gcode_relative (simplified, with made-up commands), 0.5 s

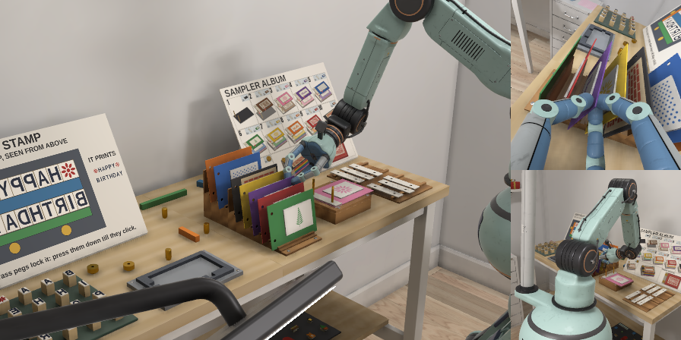R 467 242 115, 11 90 -42, 96 -20 -17, 1, tips 0 -12 146, 6 3 146, -6 3 147. Base. Camera -405 1675 821, 52 -77 -38, -82 -57 1

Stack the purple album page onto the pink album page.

G91 G1 X0.2 Y-9.4 Z15.7 A0.0 B0.0 C0.0 S36.1
M100 (thumb) 0.0 18.1 -13.9
M100 (index) -21.0 -11.9 -22.6
M100 (middle) 20.2 -11.8 -23.1
